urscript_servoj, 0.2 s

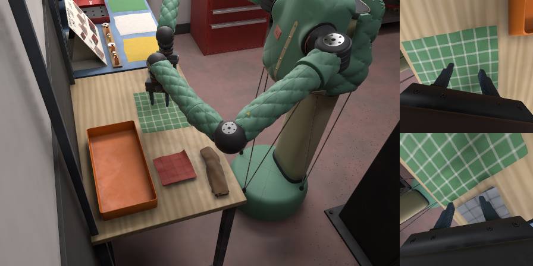R joints 103 55 -122 123 -91 62 -1, 622 -230 937, -2 13 -99, 91 -40 -8, 58. L joints 74 25 -84 103 74 -97 -38, 714 -23 942, -1 9 -100, 91 -42 -5, 58. Torso joints 732. Base. Camera 967 1176 2011, -25 -65 -72, -95 31 5
servoj([1.7966, 0.9598, -2.1253, 2.1495, -1.5917, 1.0768, -0.0111]) # right
rq_move(121) # right
servoj([1.2928, 0.4380, -1.4700, 1.7999, 1.2993, -1.6958, -0.6644]) # left
rq_move(121) # left
set_torso([0.732])
set_base([0.000, 0.000, 0.0000])

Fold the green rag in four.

servoj([1.8034, 0.9107, -2.1402, 2.1196, -1.5984, 1.0903, -0.1209]) # right
servoj([1.2651, 0.4931, -1.4527, 1.8573, 1.2884, -1.6819, -0.5353]) # left
set_base([0.000, 0.000, 0.0002])
